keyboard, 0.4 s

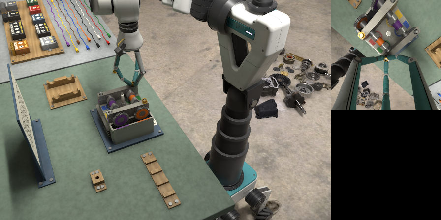R -109 646 850, 0 100 0, -67 0 74, 8, tips 0 -10 199, 10 5 199, -9 6 199. Camera 777, 0 68 74, 100 0 0

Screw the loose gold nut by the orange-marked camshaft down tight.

> s1 e48 z10 index -1 2 0 middle 0 -1 -1
